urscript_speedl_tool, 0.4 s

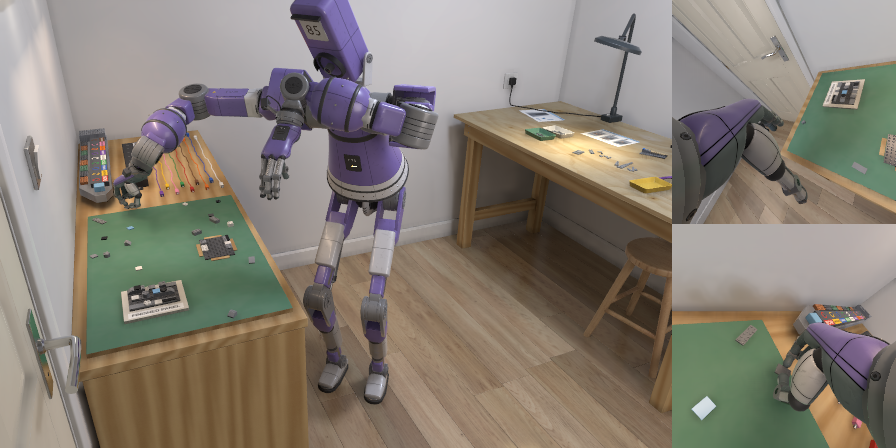R -630 732 1544, 0 100 0, -86 0 52, 4, tips 18 33 106, 18 60 107, 6 44 64, -10 42 57. L -143 516 1218, 0 100 0, 32 0 95, 96, tips 15 12 123, 21 -106 124, 4 -106 125, -13 -107 122. Base. Camera 766, 0 46 89, 100 0 0

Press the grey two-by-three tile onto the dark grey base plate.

speedl(in_tool([0.001, -0.027, -0.001, 0.00, 0.00, -0.08]), a=5) # right
rq_move(255) # right
set_thumb([0.000, 0.000, 0.000]) # right
set_index([0.000, 0.000, 0.000]) # right
set_middle([0.000, 0.003, -0.002]) # right
set_ring([0.000, 0.002, -0.002]) # right
speedl(in_tool([0.000, 0.000, 0.000, 0.00, 0.00, 0.00]), a=5) # left
rq_move(0) # left
set_thumb([0.000, 0.000, 0.000]) # left
set_index([0.000, 0.000, 0.000]) # left
set_middle([0.000, 0.000, 0.000]) # left
set_ring([0.000, 0.000, 0.000]) # left
set_base([0.000, 0.000, 0.000])
